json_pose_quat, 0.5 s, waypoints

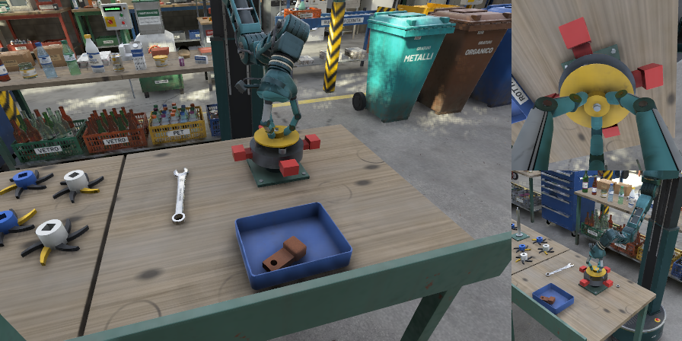R 576 185 127, 0 0 -100, -87 50 0, 31, tips 0 -24 152, 20 12 152, -21 12 152. Base. Camera 1281 190 478, -82 -8 -57, -7 100 -3
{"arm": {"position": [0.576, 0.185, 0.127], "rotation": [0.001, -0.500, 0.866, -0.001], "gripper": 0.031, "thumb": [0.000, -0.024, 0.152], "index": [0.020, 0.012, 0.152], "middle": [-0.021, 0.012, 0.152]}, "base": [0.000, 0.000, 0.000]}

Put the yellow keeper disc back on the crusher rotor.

{"arm": {"position": [0.575, 0.185, 0.120], "rotation": [-0.002, -0.499, 0.867, -0.002], "gripper": 0.018, "thumb": [0.000, -0.025, 0.152], "index": [0.019, 0.012, 0.152], "middle": [-0.020, 0.012, 0.152]}, "base": [-0.001, 0.000, -0.001]}
